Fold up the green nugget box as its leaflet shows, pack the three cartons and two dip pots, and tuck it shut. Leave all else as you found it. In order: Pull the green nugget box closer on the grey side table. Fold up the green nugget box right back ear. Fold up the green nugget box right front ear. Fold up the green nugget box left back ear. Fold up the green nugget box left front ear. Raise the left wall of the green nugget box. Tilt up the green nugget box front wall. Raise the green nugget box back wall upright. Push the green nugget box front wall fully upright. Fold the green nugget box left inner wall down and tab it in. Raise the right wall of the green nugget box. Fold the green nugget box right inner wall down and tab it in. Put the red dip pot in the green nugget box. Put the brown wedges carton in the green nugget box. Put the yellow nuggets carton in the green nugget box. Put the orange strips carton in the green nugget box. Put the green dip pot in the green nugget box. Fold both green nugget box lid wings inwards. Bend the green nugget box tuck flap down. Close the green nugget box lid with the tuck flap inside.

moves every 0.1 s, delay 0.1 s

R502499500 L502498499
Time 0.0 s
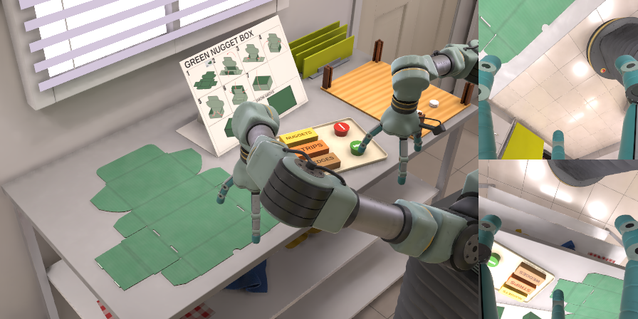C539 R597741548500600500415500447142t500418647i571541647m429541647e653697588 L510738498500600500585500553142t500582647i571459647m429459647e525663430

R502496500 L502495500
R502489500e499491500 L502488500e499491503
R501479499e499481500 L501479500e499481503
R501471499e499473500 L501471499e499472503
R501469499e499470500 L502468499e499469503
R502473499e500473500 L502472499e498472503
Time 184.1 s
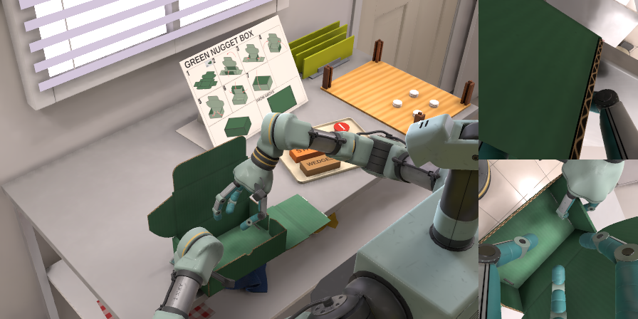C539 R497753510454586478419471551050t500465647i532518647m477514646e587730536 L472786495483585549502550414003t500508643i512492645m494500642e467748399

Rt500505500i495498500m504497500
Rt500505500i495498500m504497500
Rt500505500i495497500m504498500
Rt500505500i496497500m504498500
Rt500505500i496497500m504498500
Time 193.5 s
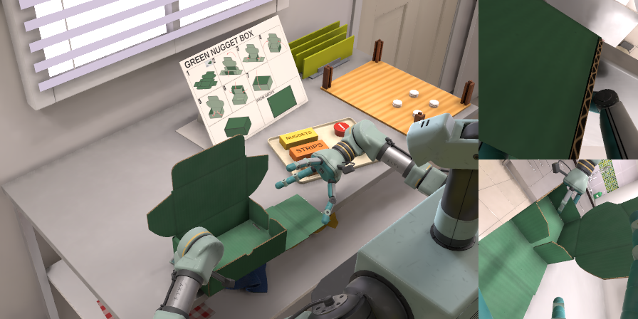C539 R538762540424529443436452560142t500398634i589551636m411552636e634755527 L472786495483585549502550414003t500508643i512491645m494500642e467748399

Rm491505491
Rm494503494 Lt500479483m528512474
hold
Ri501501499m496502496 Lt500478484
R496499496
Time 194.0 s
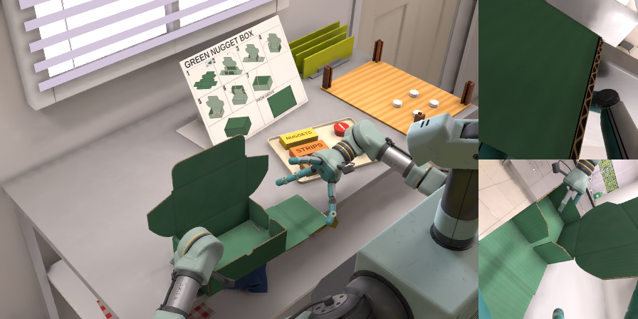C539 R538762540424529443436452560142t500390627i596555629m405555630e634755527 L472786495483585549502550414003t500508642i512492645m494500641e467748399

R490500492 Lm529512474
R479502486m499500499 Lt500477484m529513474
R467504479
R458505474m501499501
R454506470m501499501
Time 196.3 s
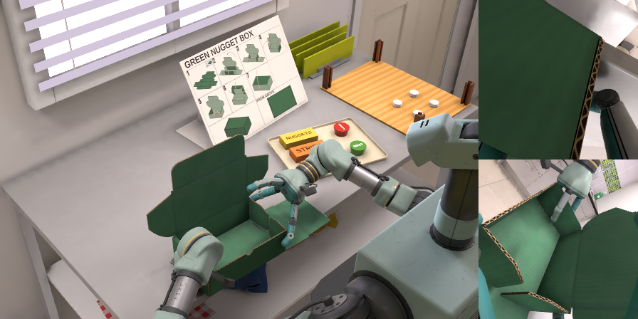C539 R513766525424529443436452560142t500404638i582547639m413551635e617763521 L472786495483585549502551414003t500508642i512492645m494500641e467748398

Rt500512505i482490508m518489510
Rt500512505i484491507m517490509
Rt500515508i485491507m518488510
Rt500509505i495497503m510492506
Rt500506503i503501500m505494504
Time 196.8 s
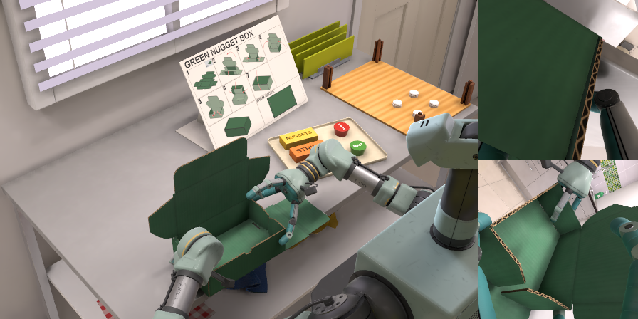C539 R514766525424530443436453561142t500411641i562536648m421548639e617762521 L472786495483585550502551414003t500508642i512492645m494500641e467748398

Rt500504502i508505498m502494503
Rt500503502i509505497m501495502
Rt501502502i507504497m500495502
Rt500502501i501501499m501498501 L501502500499499500500t500481488i469520473m524510481
Rt500502500i496497501m501500500 L501502500498499500500t500486492i473517480m519507487
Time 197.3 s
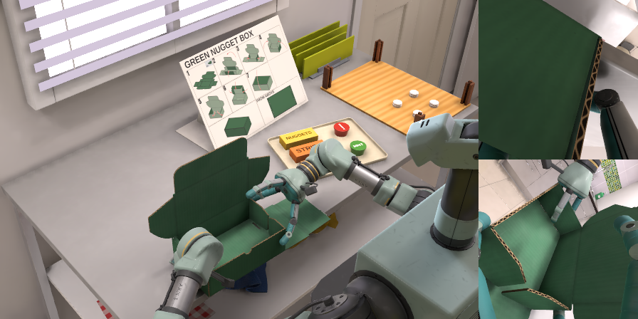C539 R514766525424530442436452560142t500408641i571541645m418548638e617762522 L472786495483585549502550414003t500508642i512492645m494500641e467748398

R499500498t500500499i496498502m501501499 L501501500496498500500t500489494i477516483m516505490
R499501498t500498499i499499502m499501499 L501501500494497501500t500491495i479514486m514504492
Rt500497498i502501500m498502498 L501500501492496501500t500492496i481513488m512503494
R500501499t500495496i510506495m493503496 L501499501491495501500t500493497i483513489m510502495
Rt500496497i514508491m492503495 L501498501491496501500i484512490
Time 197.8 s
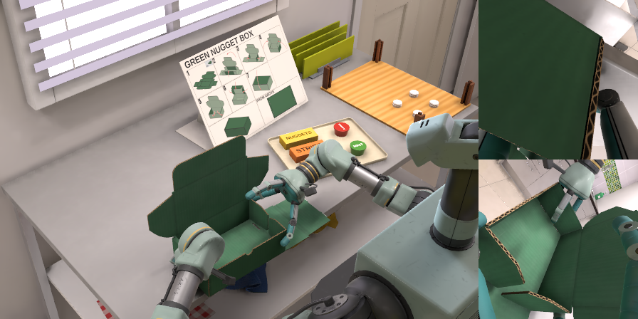C539 R513766525424529442436452560142t500405638i569540647m415551635e617763521 L472785495481588544504545411004t500509643i512492645m494500642e467746403

Rm493502496 L501498500492496501500t500494497m509501496
Rm495500497 L501498500494497501500i485511491m508501496
Rt500501501i503502497m501497501 Li486510491
R501499499t500501501m507495506 Lt500494497i486510492
Rt500503502i496498503m502499502 Lm507500497
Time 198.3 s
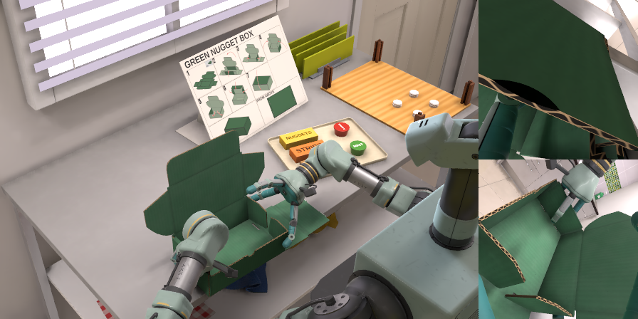C539 R513767525424529443436452560142t500401636i582547638m409552632e617763521 L472785495478591535507537407005t500510644i512492645m493500642e467744408

Rt500507504i490494506m505497504
Rt500511506i485491508m510494508 Li487510492
Ri487493506m511493508
Rt500512506i488493505m514491509 Lm506500497
Rt500508505i495497503m510493506
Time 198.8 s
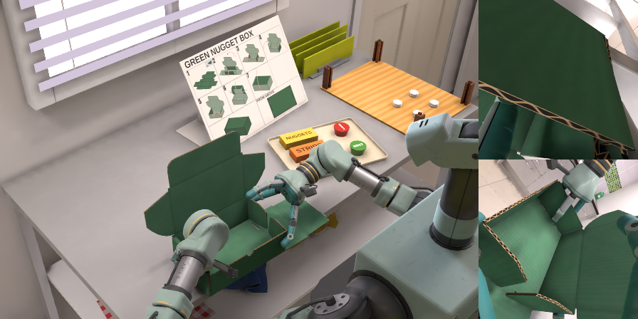C539 R514767525424530443436452560142t500409640i567539646m413551635e617763521 L472785495478591535507537407005t500510644i513493645m493500642e467744408

Rt500505503i501500501m506495504
Rt500502502i505503499m502497502
Rt500501501i506504498m501498501
Rt500501500i506503497m500499500
Rt500501500i505503497m500499500
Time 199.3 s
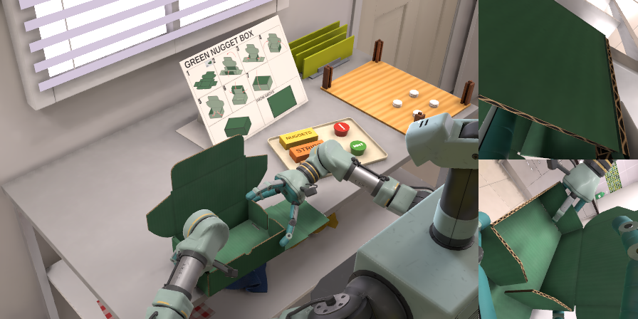C539 R514767525424530442436453560142t500408641i570540646m414550635e617763521 L472785495478591535507537407005t500510644i513493645m493500642e467744408

Rt500501500
Rt500501501i503502499m501499501
Rt500501501
Rm501499501
Lt500493496m505500498
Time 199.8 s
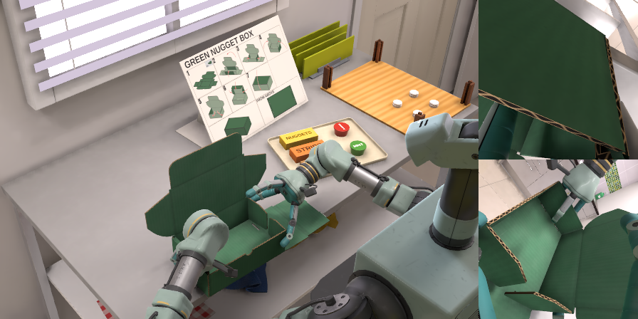C539 R513767525424530442436452560142t500406639i575543644m412551634e617763521 L472785495478591535507537407005t500510644i513493645m493500643e467744408

Rt500502501 Lt500495498i492506496m503500499
Ri500500499 L502499500500500499500t500499499i498502499m501500499
L502499500500501498500t500501500i501500500m499499500
L501499500501501496500t500502500i502499500m498499500
L501499500502502495500t500504500i503498500m497498500
R501499498i501501500 L501499499502502494500t500506500i504497500m494495501
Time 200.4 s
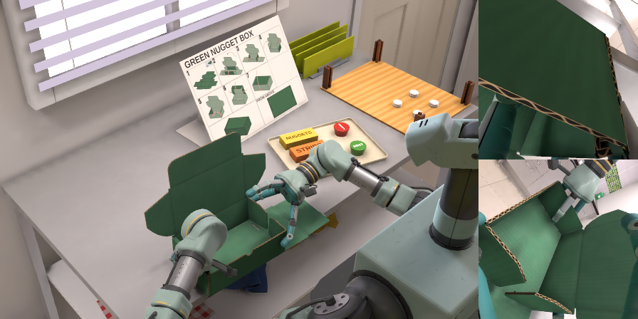C539 R513767525424530442436452560142t500406639i575543643m412551634e617763521 L472785495481592535507537408011t500513645i516491646m491500643e466744407

L502498499502502494500t500511501i506496500m489491502
L501498499502502495500t500511502i507496500m491491503
L501498499502502495500t500510502i506496501m494493503
L500499499t500507502
L500500499501501498500t500503501i499501499m501499500
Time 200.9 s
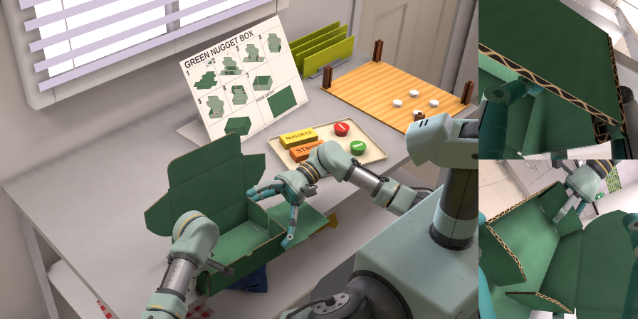C539 R514767524424529442436452560142t500406639i576544643m412551634e617763521 L472785496489592538507539408033t500524646i525485647m480490646e466744405

Lt500496499i491505497m507502497
Lt500491497i486509494m512505494
Lt500491497i486509494m512506494
Lt500495499i493504498m507503498
Lt500499500i500499501m503500500
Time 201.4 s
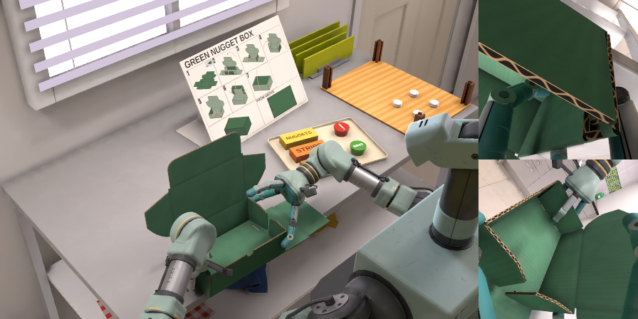C539 R514767525424529442436453560142t500405639i576544643m412551634e617763521 L472785496490592538508539408015t500516644i514492643m487495643e466744405

R500498498 Lt500500501i502498502m501499501
Lt500500501m500499501
Lt500501501i501499501m499498501
Li501499501m499498501
Li501499501m499498502
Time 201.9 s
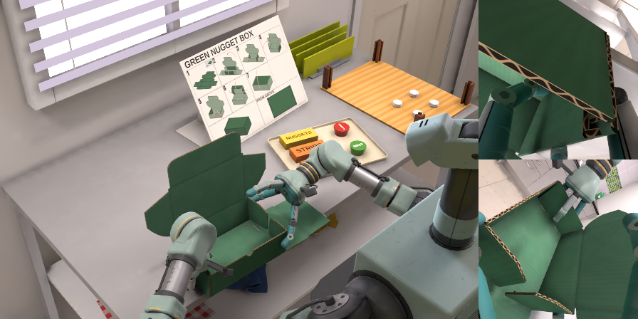C539 R514767524424530442436452560142t500405639i576544643m412551634e617763521 L472785496490592539507539408020t500518645i518490646m486494644e466744405

Lt500501501i501499501
Lm499498501
Lt500502501
hold
Rt500505503i496498502m504497503 Lm499498501
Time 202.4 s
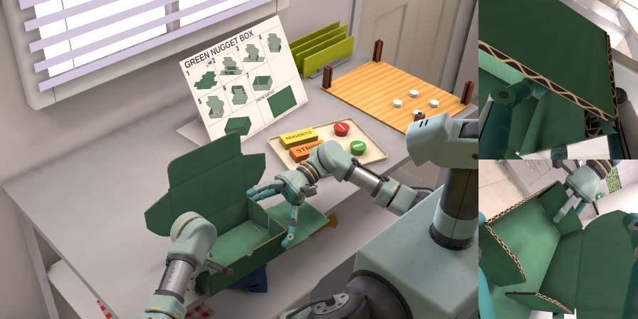C539 R514767524424530442436452560142t500405639i576544643m412551634e617763521 L472785496490592539507539408023t500519646i519489646m484493646e466744405

Rt500506503i494496503m506496504
Li501500500
Rt500504502i498499501m504496503 Lm500498500
R501499498i501501499m503497502
Rt500502501i503502499m502498502 Li499501500
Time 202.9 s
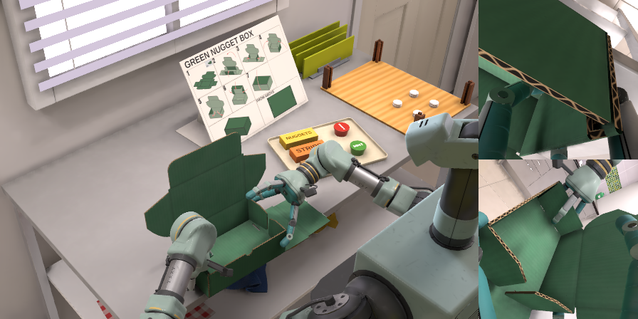C539 R514767524424530442436452560142t500407640i571541646m414550634e617763521 L472785496489592539507539408025t500519646i520488647m484492646e466744405

Rt500501501m501498502
Ri503501499m501498501
Rm502498502
Ri501501499m502498502 Li499500499
Rt500502501i501501499
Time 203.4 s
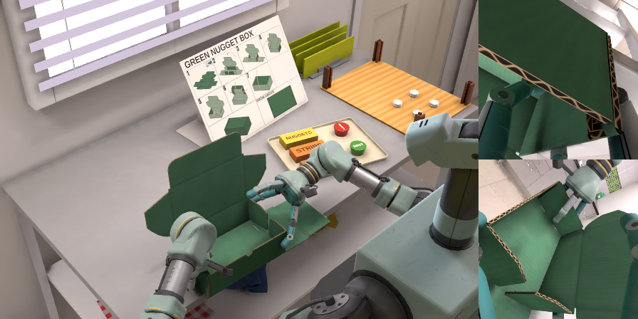C539 R514767524424529442436452560142t500406639i575543644m412551634e617763521 L472785496490592539507539408025t500519646i520488647m483492646e466744405

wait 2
Rm503498502
Rt500503502i498499501m504497503
Rm505497504
hold
Rm504497503
Ri501500500
Rt500502501m503497502
Rm502498502
Ri501501499
hold
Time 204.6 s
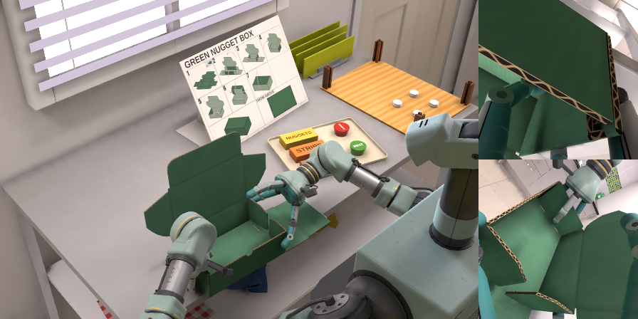C539 R514767524424530443436452560142t500406639i575543644m412551634e617763521 L472785496490592539507539408025t500519646i520488646m483492646e466744405

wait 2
Ri499500500
Ri498499501m504497503
Rt500503502m505496504
Rt500504502i497498502m506496504
Rm505496504
Rt500503501i500499500m504497503
Ri501501499
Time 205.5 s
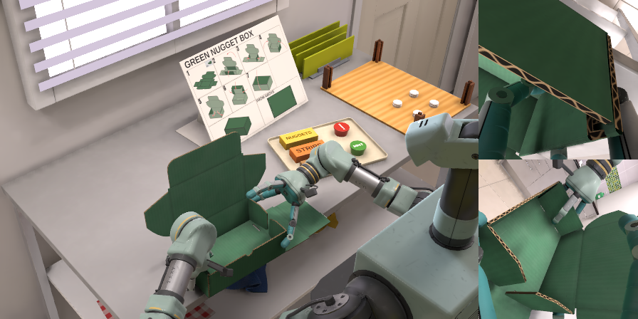C539 R514767524424530443436452560142t500407639i573542644m413551634e617763521 L472785496490592539507539408025t500519646i520488646m483492646e466744405

Ri502501499m503498502
Ri502501499m502498502
Rt500502502i501500500m503497503
Rt500503502i499499501m504497503
Ri498499501m505496504
Rt500507503i493496503m508494506
Rt500512505i485492505m515490509
Rt500513506i484491505m517489510
Rt500507503i494497502m510493506
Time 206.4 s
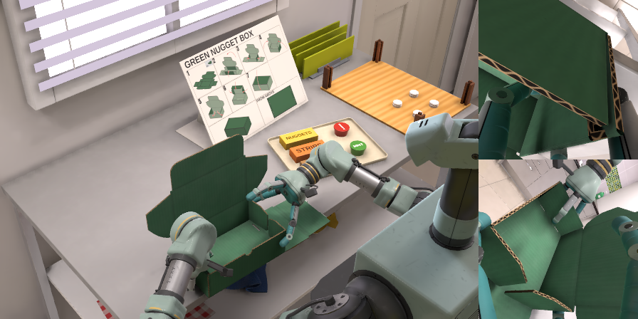C539 R514767525424530443436452560142t500412642i562536649m418548638e617763521 L472785495489592539507539408025t500519646i520488646m483492646e466744405

Rt500505503i501501500m506495504
Rt500503502i506504499m503496503
Rt500502501i507504498m502497502
Rt500501501i507504498m501497502
Ri506503498m500497501
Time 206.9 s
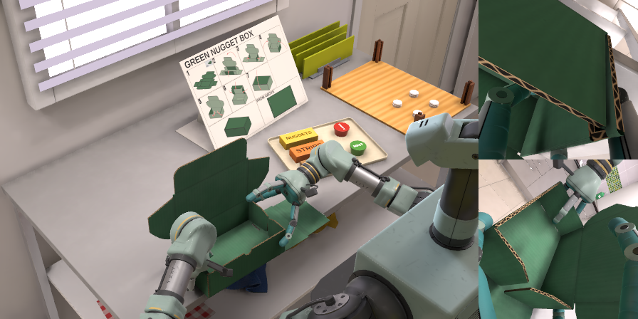C539 R514767524424530443436452560142t500410642i568539648m416548637e617763521 L472785495489592539507539408025t500519646i520488646m483492646e466744405

Ri505502498m500498501
Rt500502501i503502498
Ri503502499m501499501
Ri502501499
hold
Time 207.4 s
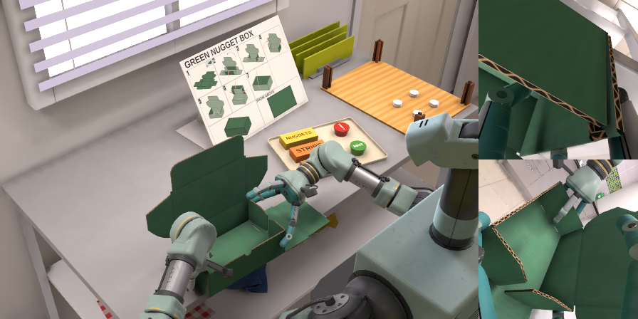C539 R514767524424530443436452560142t500408641i572542646m414550636e617763521 L472785495489592539507539408025t500519646i520488646m483492646e466744405

hold
hold
hold
Rt500502501i501501500
hold
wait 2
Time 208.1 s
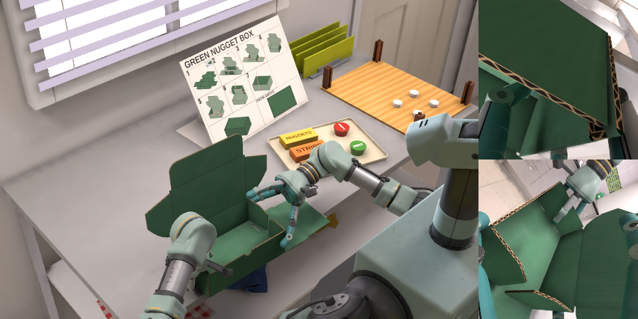C539 R514767524424530443436452560142t500408641i574543645m414550635e617763521 L472785495489592539507539408025t500519646i520488646m483492646e466744405

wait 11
L501499500499500499500i497502499m503499499
L501499500498500498500t500497499i493504498m508502497
L501499500496500496500t500493497i489507495m511504495
L501498500495500495500m511504495
L501498500494501493500t500493497i493504497
L501497500493501493500i494503498m507503497
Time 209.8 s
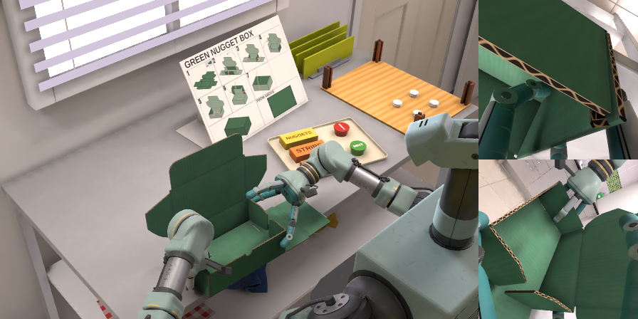C539 R514767524424530443436452560142t500408641i574543645m414550635e617763521 L472785495493594535509535407013t500515644i513493643m488495644e465742407

L500497501493501493500t500496499
L501497501493500493500
L501497501493500493500t500496498m506501498
L501497500493500494500t500495498i494503497
L501497500495500495500m506500498
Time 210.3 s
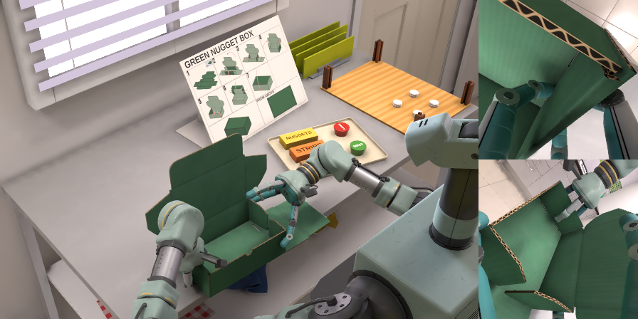C539 R514767524424530442436453560142t500408641i574543645m414550635e617763521 L472785495502597525511525404011t500514644i513493644m489497643e464739411

Li493503497
L501498500498500498500m507501498
hold
hold
Lt500495498
